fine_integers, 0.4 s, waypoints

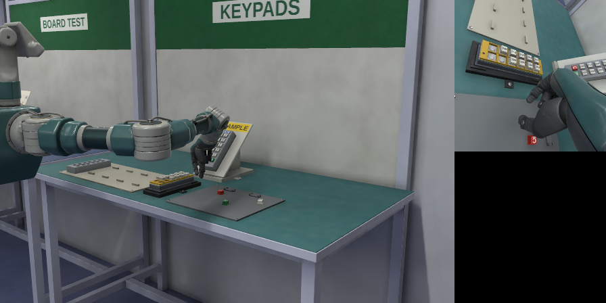R 530 -328 903, 0 1 -100, 44 90 1, 13, tips 15 27 124, 15 67 126, 6 43 74, -10 40 66, -21 39 60. Base. Camera -648 -1428 1300, 76 63 -20, 64 -77 0
53022,-32782,90286,-7027,-30579,-104,1259,1502,2720,12431,1515,6650,12561,647,4308,7385,-960,3991,6585,-2130,3917,5959,0,0,0

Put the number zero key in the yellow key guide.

56495,-46453,90289,-13663,-28288,-21,1237,1534,2765,12430,1501,6635,12482,641,4303,7389,-960,3990,6593,-2067,3953,5902,-1,5,0
